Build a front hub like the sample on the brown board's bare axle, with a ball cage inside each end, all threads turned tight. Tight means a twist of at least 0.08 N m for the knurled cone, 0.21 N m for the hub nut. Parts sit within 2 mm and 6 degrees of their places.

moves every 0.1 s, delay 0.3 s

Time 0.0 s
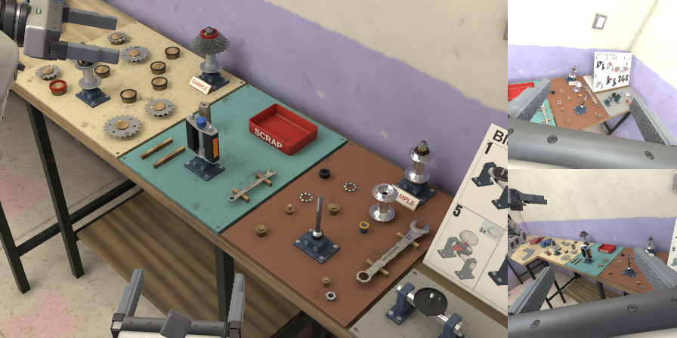C541 R480662385510508599600497491110e450715293 L447640483594529515519490402110e379676521

hold
B504500500
B515500500
B530500500
B543500501
B553500501
B557500501
B557500500
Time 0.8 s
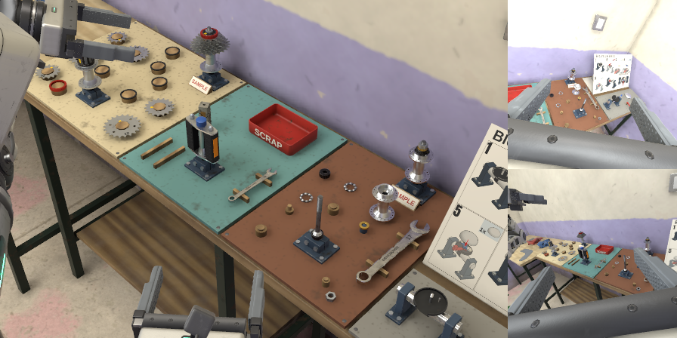C541 R488662386510508599599497490110e456715294 L456640484595529515519490402110e386676522

B553500500
B545500500
B534500501
B519500501
hold
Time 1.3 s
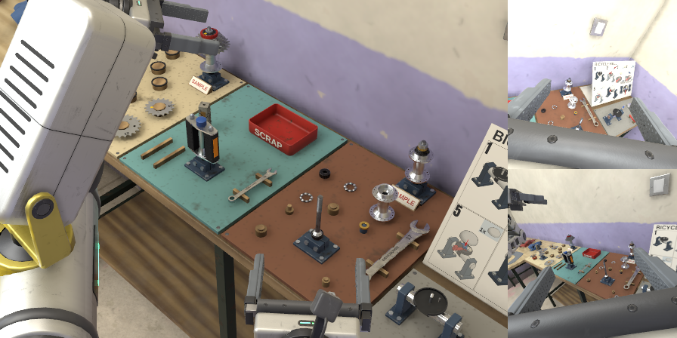C541 R519663391509508599600497491110e486715299 L486640489594529516519490402110e415676527

hold
hold
hold
hold
hold
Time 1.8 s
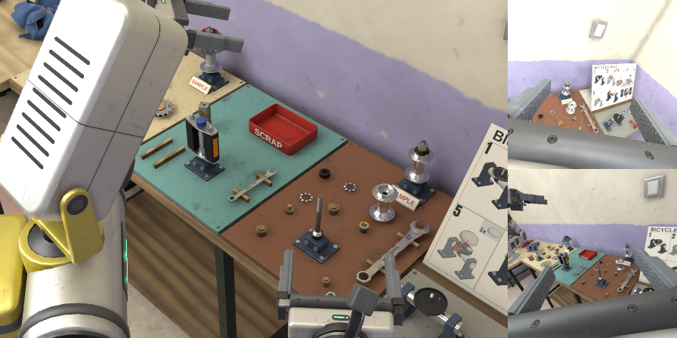C541 R525662392509508599600497491110e495715301 L492640490594529516519490402110e424676528

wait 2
L501501500
L502502501499500501500
L503503501498500502500
L504504502498500502500
L505505502498500502500
L506506502497501503500
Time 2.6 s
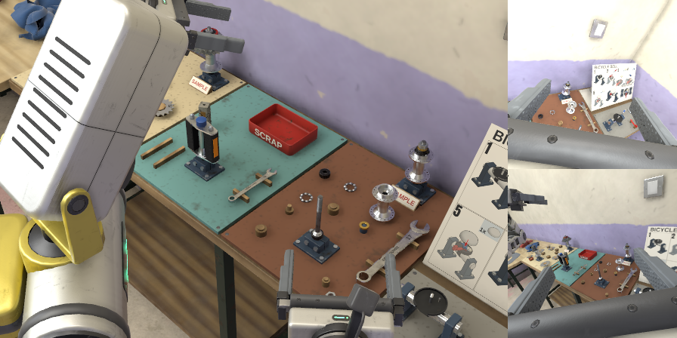C541 R525662392509508599600497491110e495715300 L493640490594530516519490402110e424676528

L507506502497501503500e506502500
L508508502497500504500e507502501
L509509502496500504500e506501500
L510510502495501505500e505504501
L511511502496501505500e506502500
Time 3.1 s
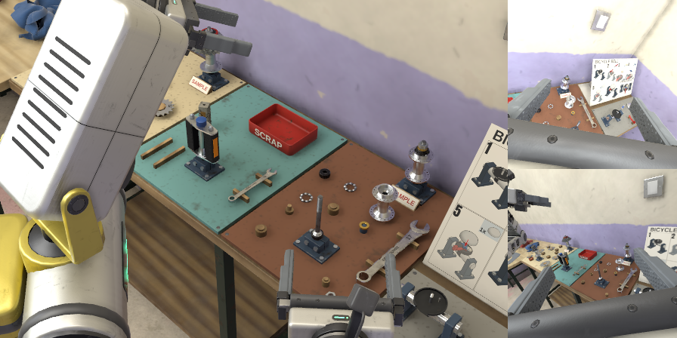C541 R525662392509508599600497491110e495714300 L496643491593536513519486403110e426677529

L512512502496500506500e506501501
L512514501495501506500e506503500
L513515500495501506500e508503500
L514516500496501507500e509501500
L514516499496501507500e509501500
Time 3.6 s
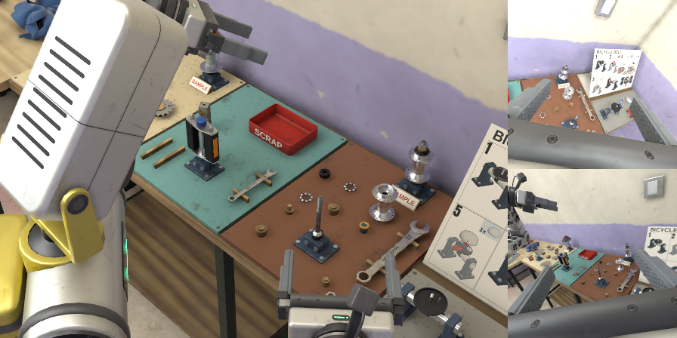C541 R525662392509508599600497491110e495715300 L502650492588546509520479404110e429679529

L514517498496501507500e509501500
L514518498497501508500e510499500
L514519497497501508500e509499500
L514520497497500508500
L513520497498500509500e511498500
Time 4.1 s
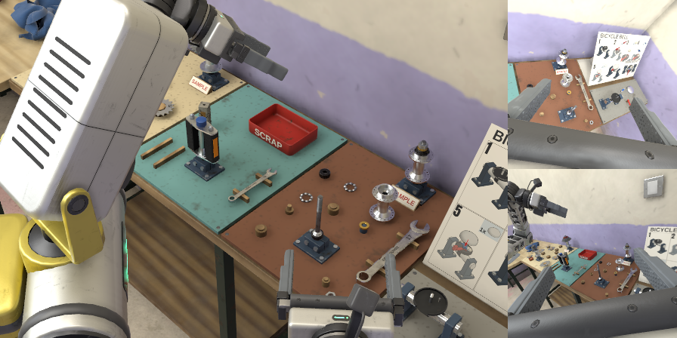C541 R525662392509508599600497491110e495715300 L509658492582557503521475406110e433679529

L513520497499500509500e511496500
L512521496499500508500e509495499
L511521497500500508500e510496499
L511521497500500509500e510496500
L510521498500500509500e509495500
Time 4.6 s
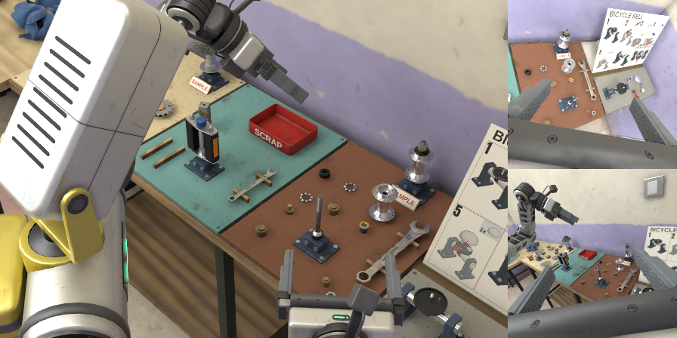C541 R525662392509508599600497491110e495715300 L517670490571570500525475407110e440678529

L508520499501499508500e507494500
Re500501500 L507520500502499508500e507494499
L506519501502499508500e507494500
Re500499500 L505518502502499507500e506494499
Re501500500 L504518503503498507500e504493499
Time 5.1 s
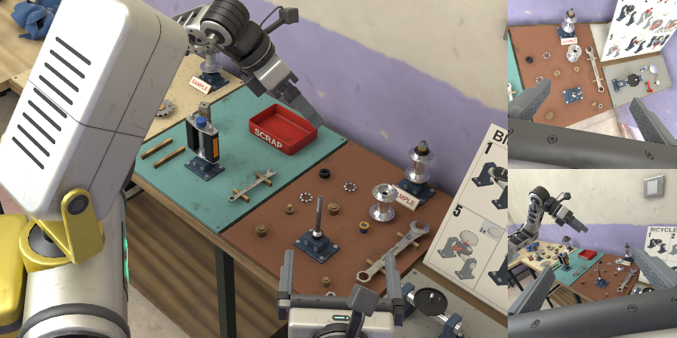C541 R525662392509508599600497491110e495715300 L523681489559581501530480407110e444675528

L503517504503498506500e505494498
L503514504503498506500e505495499
L502513505503498505500e503494499
L501512505503498505500e503494499
L500511505503498505500e501494500
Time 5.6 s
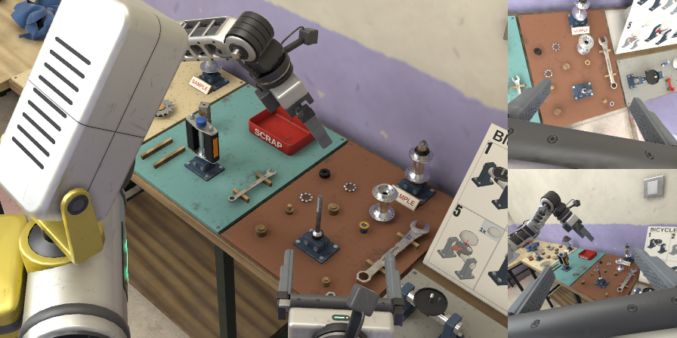C541 R525662392509508599600497491110e495715300 L525690491549587506534488407110e447672528

L500510505502498504500e502495499
L500508505502498503500e502496499
L500507505502499503500e500496500
L500505504502499502500e502497499
L500504503501499502500e500497500
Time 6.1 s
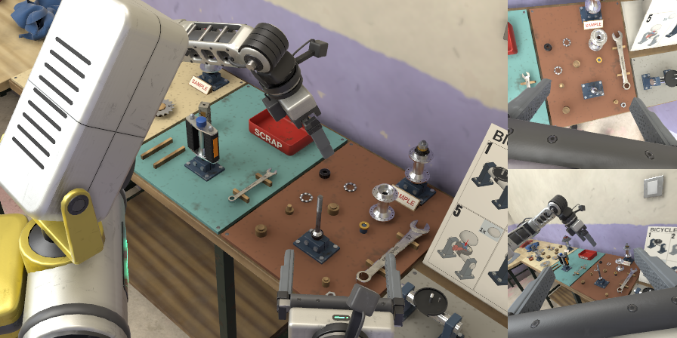C541 R525662392509508599600497491110e495715300 L526697494539591513539496408110e449669527

L500503502
hold
hold
hold
L500495500
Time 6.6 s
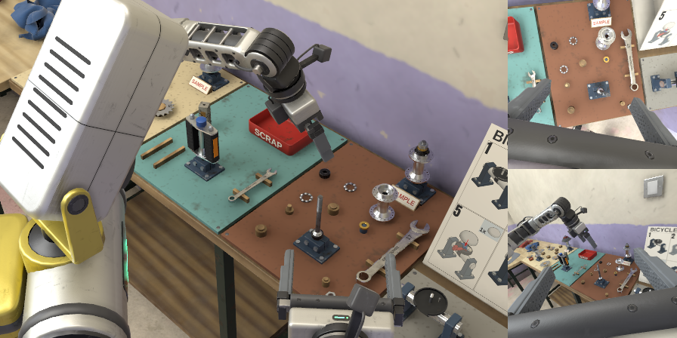C541 R525662392509508599600497491110e495715300 L526699495536592515540500409110e449667527

L500492500
L500499503501499500500
L500511507501499500460
L501524511500498500460
L502533515500497500460
L502539519500496500471
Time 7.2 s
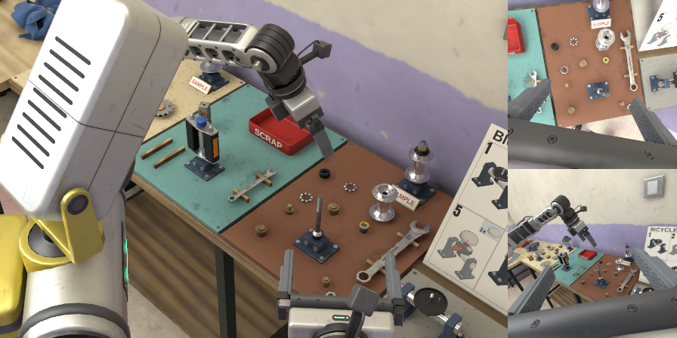C541 R525662392509508599600497491110e495715300 L526699496536592516541500409104e448668527

L502542521500495499500
L501544522501494499500
L501544521501494499500
L502544521501494499500
L502544521500494499500
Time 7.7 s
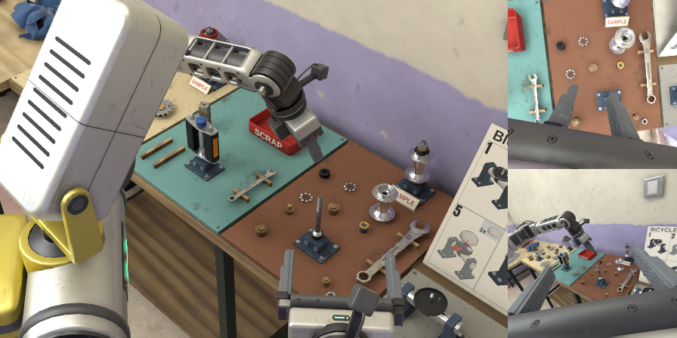C541 R525662392509508599600497491110e495715300 L527719506535592519548500412041e443674528

L502540519500495499500
L501534517501497499500
L501525512
L501516508e502500500
L501508503
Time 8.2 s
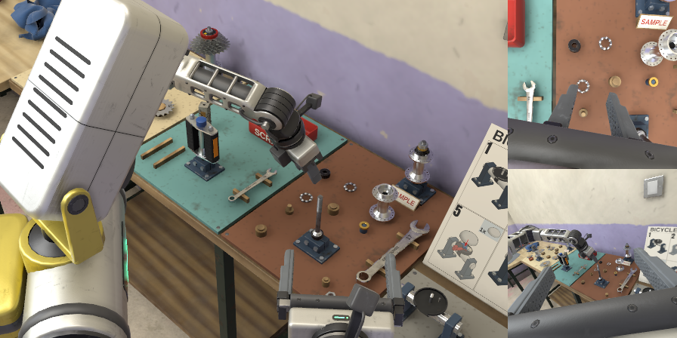C541 R525662392509508599600497491110e495715300 L528742517534591523556500417041e442678528

hold
hold
hold
hold
L499507500
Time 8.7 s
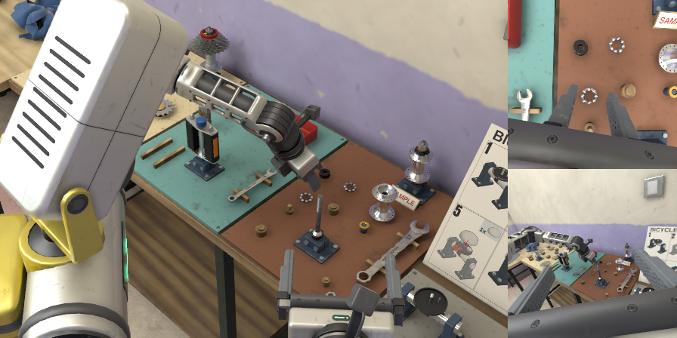C541 R525662392509508599600497491110e495715300 L528748520534591524557500418041e443678528

L499514500
L500520500
L500521501499499500500
L500517500
L500511500
L500505500
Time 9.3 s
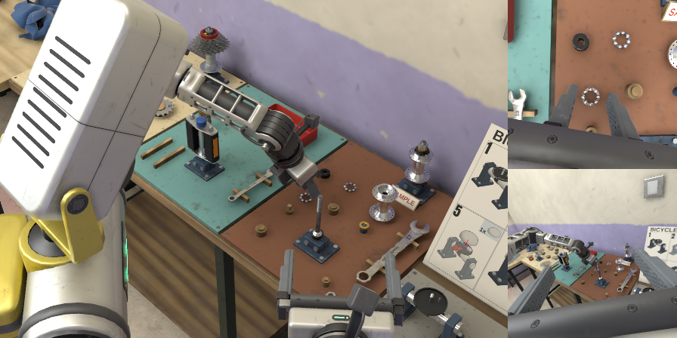C541 R525662392509508599600497491110e495715300 L528755520534591524557500418041e444680528

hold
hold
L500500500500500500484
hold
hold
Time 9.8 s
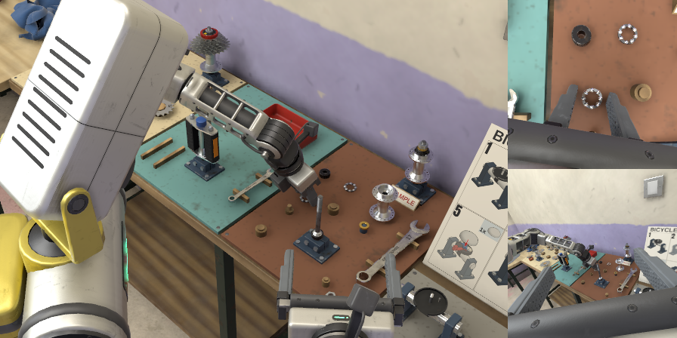C541 R525662392509508599600497491110e495715300 L528759520534591524557500418041e446681528

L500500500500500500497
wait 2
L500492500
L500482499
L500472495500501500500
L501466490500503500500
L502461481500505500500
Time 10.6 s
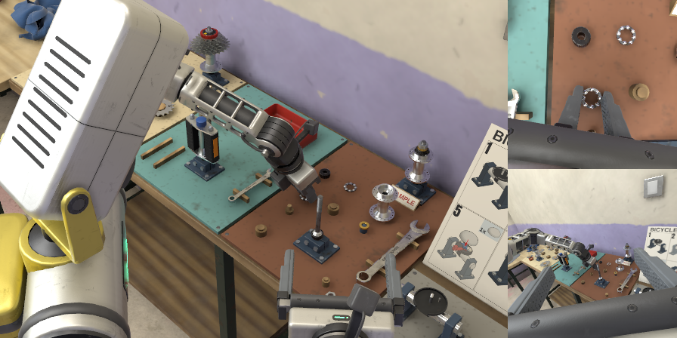C541 R525662392509508599600497491110e495715300 L528757520534591523557500418027e445681528

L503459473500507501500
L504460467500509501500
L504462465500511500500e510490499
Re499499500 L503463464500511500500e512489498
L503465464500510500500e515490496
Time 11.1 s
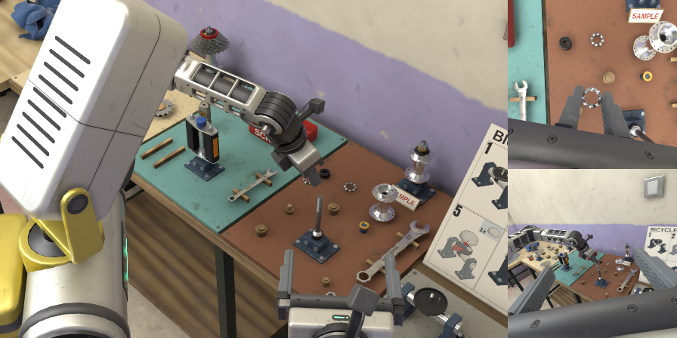C541 R525662392509508599600497491110e495715300 L529736510536591520550500413027e443677528

L503472466500508500500
L503480470500506500500
L503492478500504500500
L502503485
L501511492500501500500
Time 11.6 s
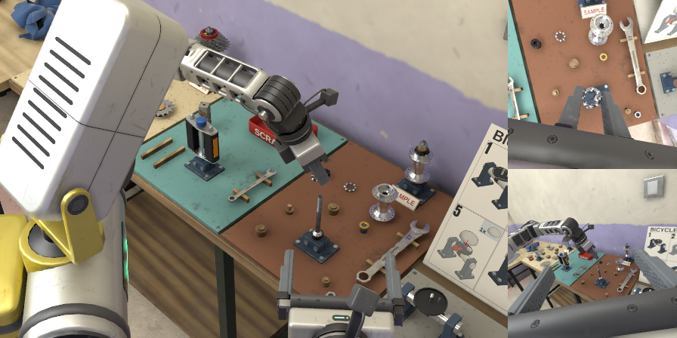C541 R525662392509508599600497491110e495715300 L530718491539591514533500406027e451672527

L500514497
L500509500
L500503500499500500500
L500500500
hold
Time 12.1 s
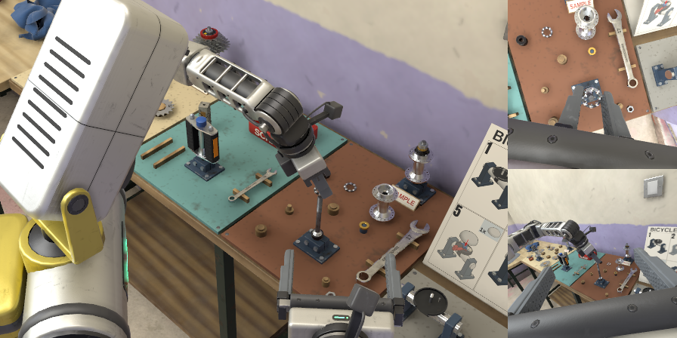C541 R525662392509508599600497491110e495715300 L531721485539591513530501405027e455672525

hold
L500505500
L500510500
L499514500
L499517500
L500523500
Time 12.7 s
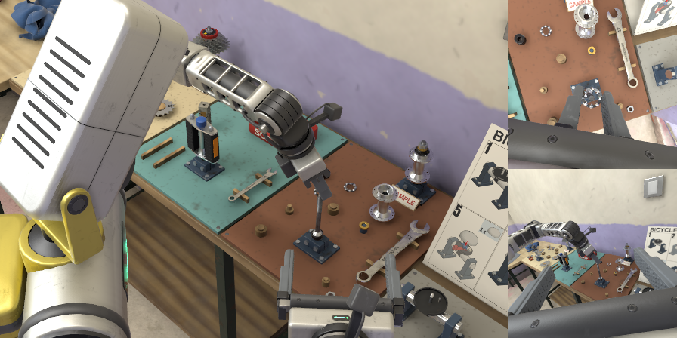C541 R525662392509508599600497491110e495715300 L531722485539591512530500405027e455673526

L500530500
L500532500
L500532500e503506499
L500527500
L501521500
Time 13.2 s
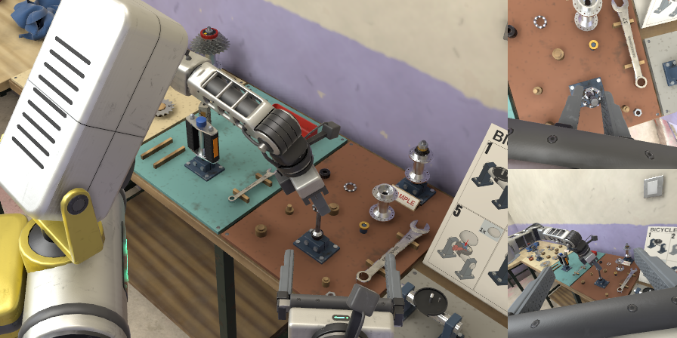C541 R525662392509508599600497491110e495715300 L531734485539591512530500405027e455677525

L500515500
L499510500
hold
L500503501
hold
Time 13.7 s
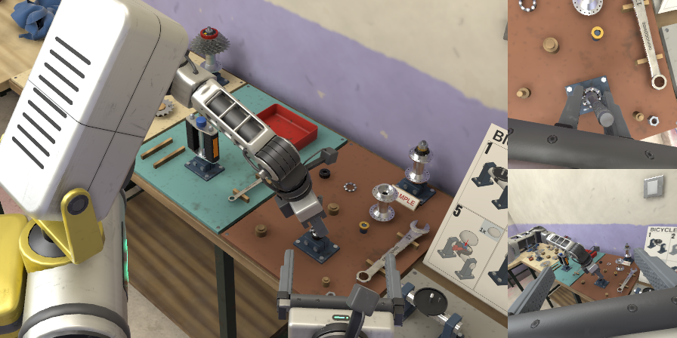C541 R525662392509508599600497491110e495715300 L531747485539591512530500405027e457680525

hold
L501501501501500500515
hold
hold
hold
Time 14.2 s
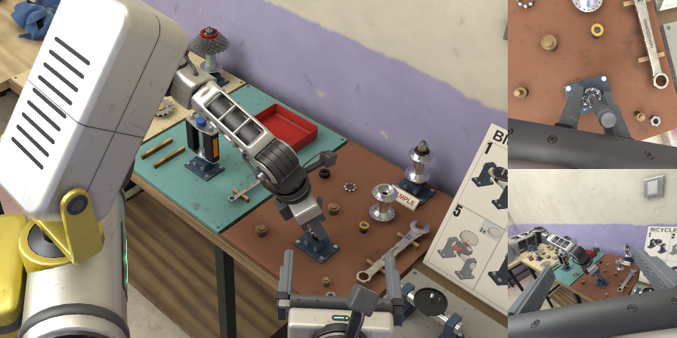C541 R525662392509508599600497491110e495715300 L531748485539591512530500405027e457681525

L500494500
L500486500
L505479503
L512476508499499500500
L522478514499498501528
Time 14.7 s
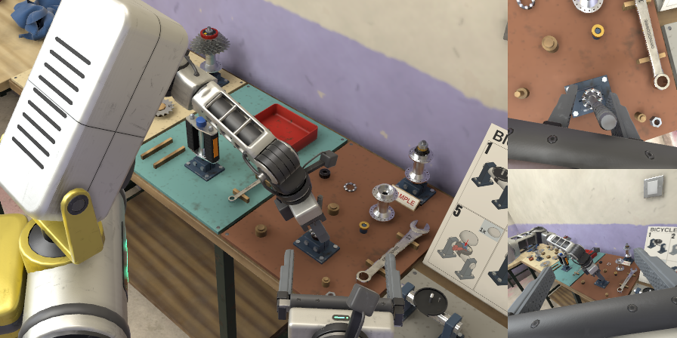C541 R525662392509508599600497491110e495715300 L531748485539591513530500405042e457680525

L533484521500498502500
L541492525500498502500
L545498527499497501500e527497488
L545501528499497501500
L544502527500497501500
